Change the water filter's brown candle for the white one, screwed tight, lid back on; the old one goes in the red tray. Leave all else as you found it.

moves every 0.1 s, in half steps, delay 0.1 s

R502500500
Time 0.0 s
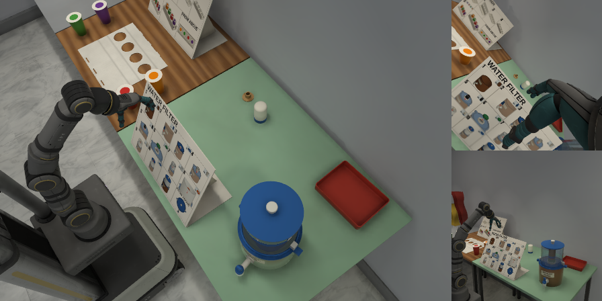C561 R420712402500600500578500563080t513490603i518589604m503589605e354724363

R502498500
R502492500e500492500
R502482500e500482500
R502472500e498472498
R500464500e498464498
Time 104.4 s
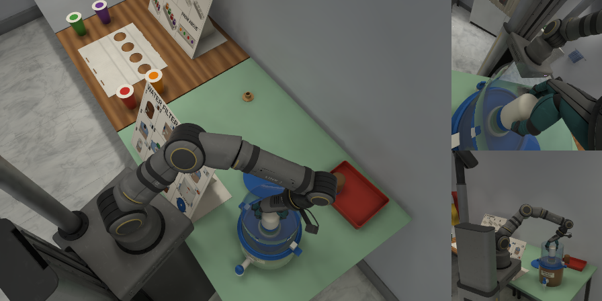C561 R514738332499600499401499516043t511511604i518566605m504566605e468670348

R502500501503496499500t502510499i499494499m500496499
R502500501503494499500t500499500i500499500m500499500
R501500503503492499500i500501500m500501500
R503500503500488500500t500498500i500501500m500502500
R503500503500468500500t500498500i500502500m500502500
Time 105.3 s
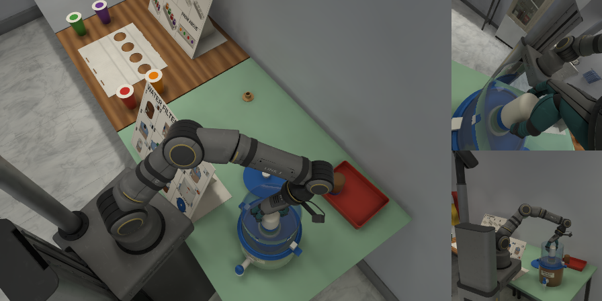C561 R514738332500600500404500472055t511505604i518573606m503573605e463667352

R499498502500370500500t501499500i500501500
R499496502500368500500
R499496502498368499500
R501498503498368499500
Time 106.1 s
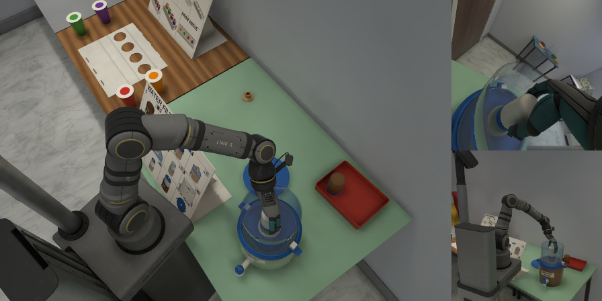C561 R514738332500600500536500407060t512503604i518576606m503576605e435649341

R499500502500372500500
R500500500500378500500
R498498499502388501500
R501496498503396499500e476504421
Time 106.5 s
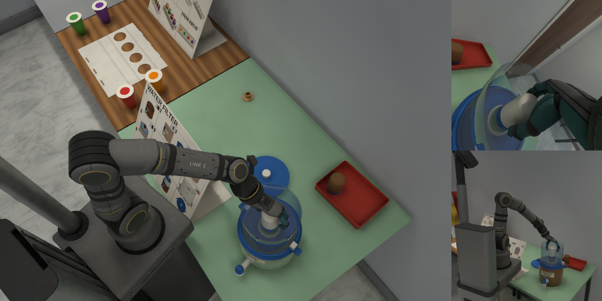C561 R514738332500600499592500461060t512503604i518576606m503576605e425646326

R503494497503404499500e492516384
R503498499501408498500
R503504499499402502500e519574315
R501504498499388502500e532614307
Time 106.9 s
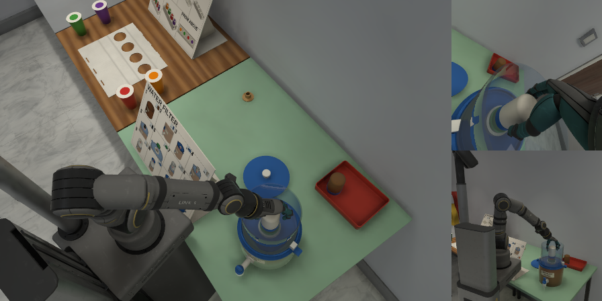C561 R514737332501600500598499522060t512503604i518576606m503576605e424652301

R500504500499376502500
R500502500502370501500
R502502501502368501500
R502502501500368500500
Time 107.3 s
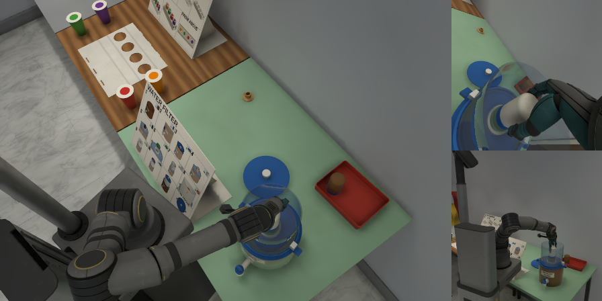C561 R514738332500600500554500584060t512503604i518576606m503576605e435680274

R502500501500368500500e606568510
R502500501500368500500e606524543
R502496501500370500500e604506562
R501494503498370499500e598492576
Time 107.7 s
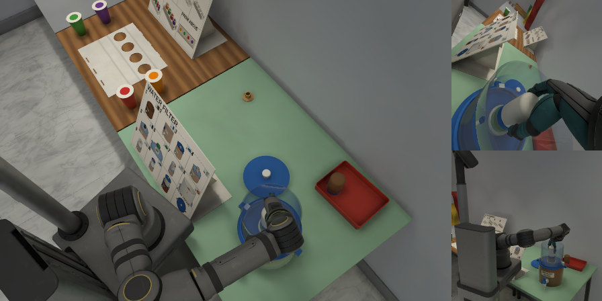C561 R514739332500600501474499596060t512503604i518576606m503576605e454689278

R502494501498370499500e586480587
R502494501498368499500e572474591
R502494501498370499500e556470590
R501494503499370497500
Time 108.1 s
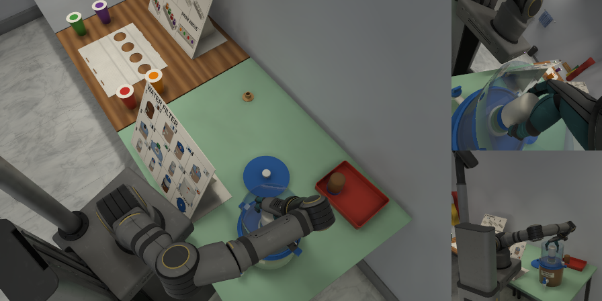C561 R514739332499600501411499546060t512503604i518576606m503576605e469686293

R502492501499382497500e526480558
R502492501499398497500e514480542
R502494501496430499500e503478530
R502496501498464499500
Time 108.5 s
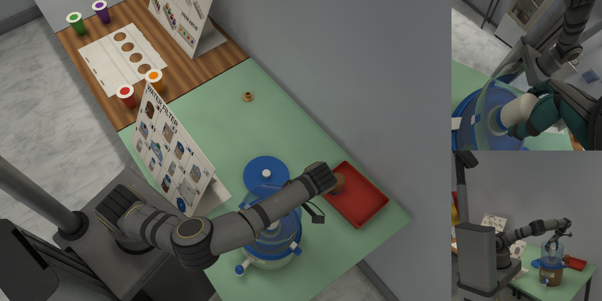C561 R514738332499600501403500476060t512503604i518576606m503576605e472683302

hold
hold
hold
Rt500502500m500499500
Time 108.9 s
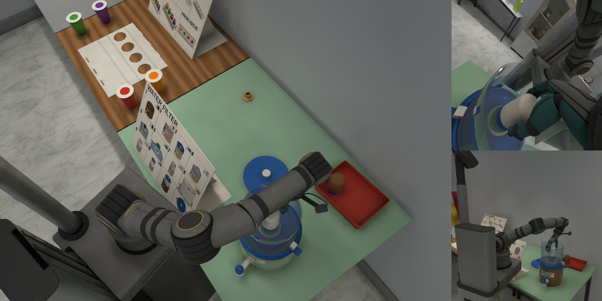C561 R514738332499600500406499467060t512503604i518576606m503576605e472682303

Rt500507500i500496500m500495500
hold
Rt500506500i500496500m500495500
Rt500505500i500496500m500495500
Rt500505500i500496500m500495500
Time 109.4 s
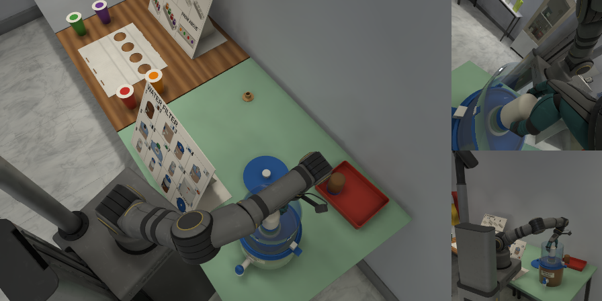C561 R514738332499600500406499467048t513510604i518571606m503570605e472682303

Rt500499500i500496500m500495500
Rt500499500i500495500m501500500
Rt501500500i499500500
Rt501509500i500497500m500498500
Rt501516498i500493499m500495499
Rt501520497i500489498m500493498
Rt501518497
Rt500518497i499488499m500492499
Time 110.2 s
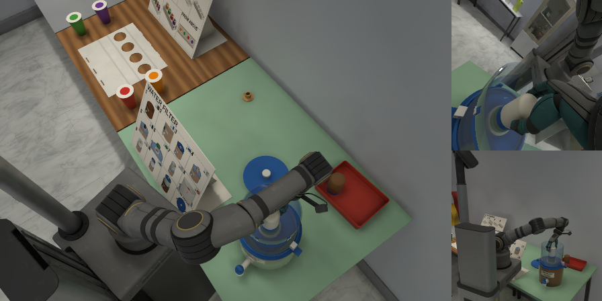C561 R514738332499600500406499467043t513511604i518567606m504567605e472682303

Ri499488499
hold
hold
R499500502
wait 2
R499500502500528500500
R499500502500560500500
R499502502500596500500
R499502502500618500500e471492458
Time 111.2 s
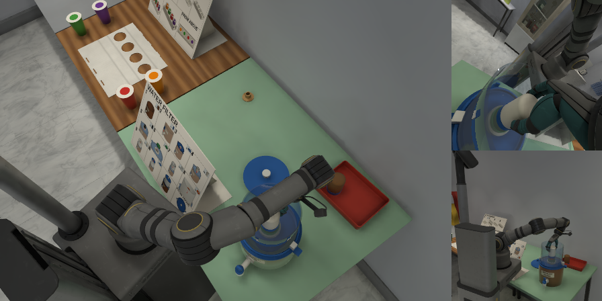C561 R514738332500600500401500489043t513511604i518567606m504567605e471683300

R499502502500632500500
R500502500500636500500
R502502501500636500500
R502502501500634500500e409448455
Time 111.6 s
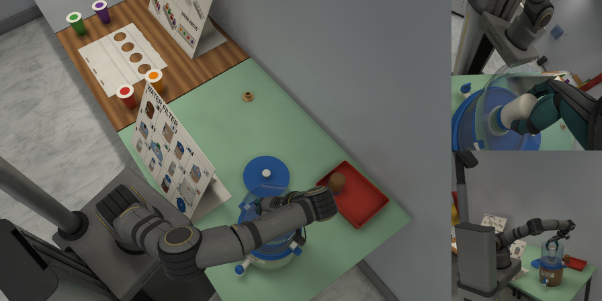C561 R514738332500600500425500566043t512512604i518567606m504567605e461678290

R502502501500634500500
R502502501501636498500
R502502501501636498500
R502502501501636498500e396416545
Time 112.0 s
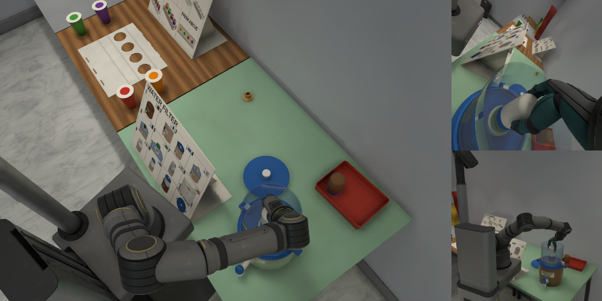C561 R514738332500600500500500600043t512512604i518567606m503567605e442666288

R502502501500636500500
R502500501500632500500
R500502500500612500500
R500502500500592500500
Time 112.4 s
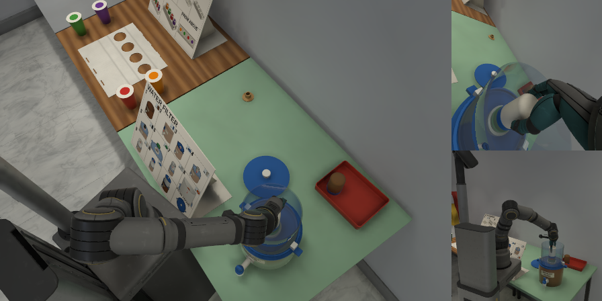C561 R514738332500600500575500566043t512512604i518567606m503567606e428651305

R500500500500578500500
R500502500498570499500
R500502500498562499500
R500502500499554502500
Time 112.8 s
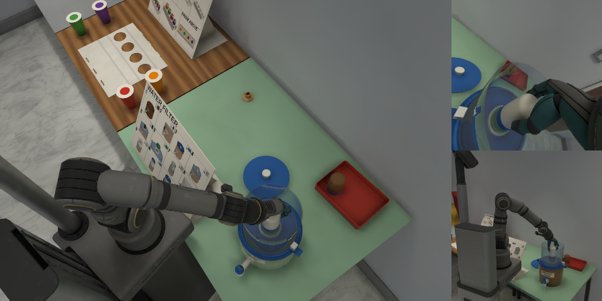C561 R514738332501600500598499522043t512512604i518567606m503568606e424646323

R500502500501552503500
R500502500502552501500
R498502499500554500500
R498502499500568500500
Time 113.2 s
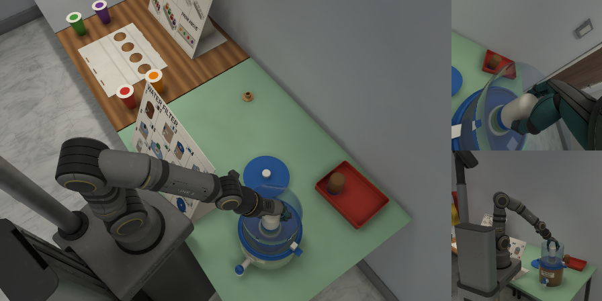C561 R514738332500600501599500489043t512512604i518567606m503568606e424646328

R501502498498584499500
R501502498498598499500
R501500498498614499500
R501500498499626502500
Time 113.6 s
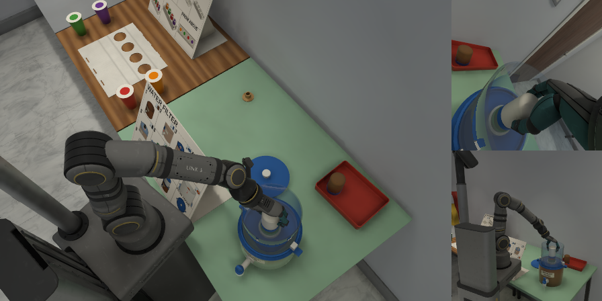C561 R514738332501600501580500440043t512512604i518568606m503568606e430647332

R501502498499634502500
R500502500499636502500e592534556
R498502499499638502500
R497502501499636502500
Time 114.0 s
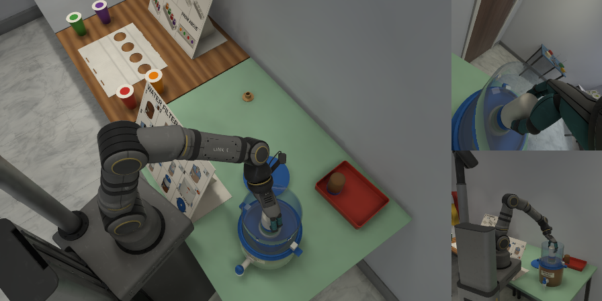C561 R514738332501600500509500400043t512512604i518567606m503567605e446652341

R497502501499636502500
R497500501499630502500
R497500501499612502500
R497500501501592503500
